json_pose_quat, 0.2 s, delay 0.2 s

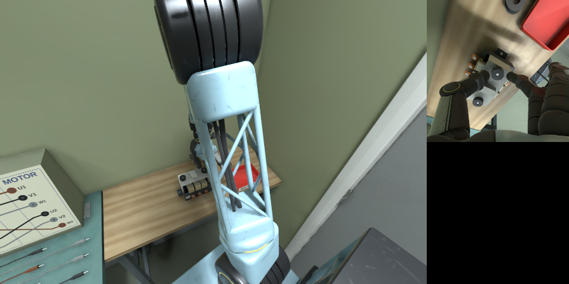R 499 -151 976, -1 -1 -100, -95 -30 1, 36, tips 0 -30 175, 30 109 169, 0 29 178, -30 109 169. Camera 8 153 1647, 61 -44 -66, -59 -81 0
{"arm": {"position": [0.499, -0.151, 0.976], "rotation": [0.007, 0.806, -0.592, -0.002], "gripper": 0.036, "thumb": [0.000, -0.030, 0.175], "index": [0.030, 0.109, 0.169], "middle": [0.000, 0.029, 0.178], "ring": [-0.030, 0.109, 0.169]}}

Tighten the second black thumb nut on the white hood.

{"arm": {"position": [0.499, -0.151, 0.979], "rotation": [0.008, 0.968, -0.250, 0.001], "gripper": 0.037, "thumb": [0.000, -0.031, 0.176], "index": [0.030, 0.124, 0.157], "ring": [-0.030, 0.124, 0.158]}}
